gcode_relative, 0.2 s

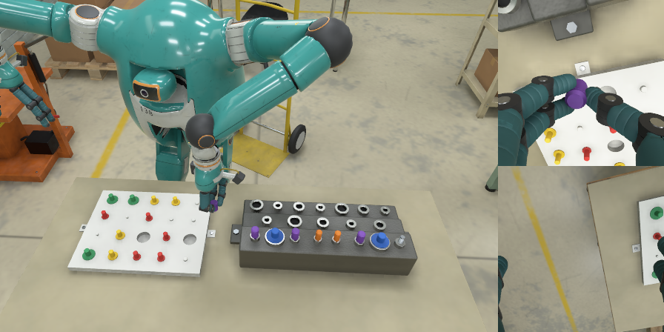R 340 -285 276, 0 0 -100, 0 100 0, 126, tips 0 -75 146, 12 74 147, -12 74 147. L 397 232 133, -4 1 -100, 99 -11 -4, 6, tips 0 11 145, 12 -12 146, -12 -12 146. Base. Camera 960 456 830, -71 -17 -69, -23 97 0

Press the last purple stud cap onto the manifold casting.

T2 G91 G1 X-2.5 Y45.4 Z11.4 A0.2 B-0.1 C-0.9 S0.0
